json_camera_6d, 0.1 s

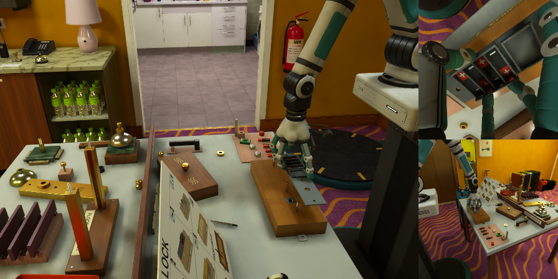R 258 68 1057, 2 89 46, -99 6 -9, 58, tips 0 -39 146, 89 -29 145, 22 29 146, -22 29 146, -89 -29 145. Base. Camera 662, -1 -88 -47
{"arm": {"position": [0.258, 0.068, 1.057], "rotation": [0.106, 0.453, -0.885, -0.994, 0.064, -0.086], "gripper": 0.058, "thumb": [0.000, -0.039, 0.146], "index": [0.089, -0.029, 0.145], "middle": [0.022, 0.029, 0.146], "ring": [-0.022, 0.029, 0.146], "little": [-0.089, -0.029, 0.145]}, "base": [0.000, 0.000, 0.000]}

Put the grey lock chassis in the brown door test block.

{"arm": {"position": [0.237, 0.064, 1.068], "rotation": [0.105, 0.451, -0.886, -0.994, 0.064, -0.086], "gripper": 0.043, "thumb": [0.000, -0.002, 0.126], "index": [0.090, -0.029, 0.145], "middle": [0.017, -0.002, 0.132], "ring": [-0.017, 0.000, 0.133], "little": [-0.090, -0.029, 0.145]}, "base": [0.000, 0.000, 0.000]}
